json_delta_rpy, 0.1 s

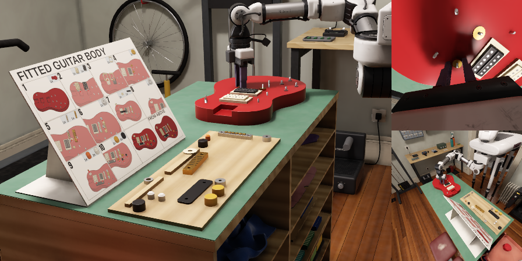R 690 -177 938, 0 0 -100, -71 70 0, 27. Base. Camera 70 1304 1335, 45 -83 -32, -89 -46 -5

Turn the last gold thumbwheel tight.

{"arm": {"rotation": {"roll": 0.0, "pitch": 0.0, "yaw": 5.4}, "grip": 0.32}}
